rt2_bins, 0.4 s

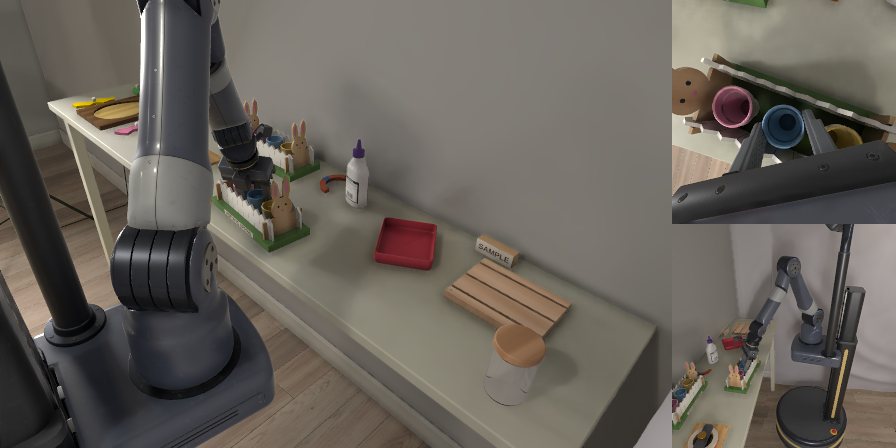R 380 366 906, 31 24 -92, 63 -78 1, 47. Base. Camera -64 -529 1501, 50 66 -56, 81 -59 2

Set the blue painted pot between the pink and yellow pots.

0 128 128 128 129 130 128 130 128 128 128
